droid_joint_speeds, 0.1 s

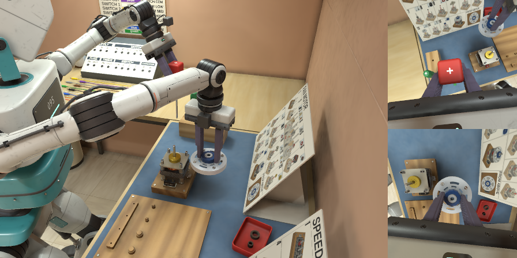R joints 113 5 -115 51 -58 88 -18, 580 -69 165, 0 0 -100, 85 -52 0, 43. L joints 114 55 -84 106 99 -83 25, 508 198 276, 43 -25 -87, -50 -87 0, 42. Torso joints 284. Camera 482 -753 716, 7 83 -55, 100 -8 0

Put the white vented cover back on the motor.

[0.34, 0.05, 0.21, 0.56, 0.10, 0.08, 0.23, 0.74, 0.00, 0.00, 0.00, 0.00, 0.00, 0.00, 0.00, 0.75, 0.000]
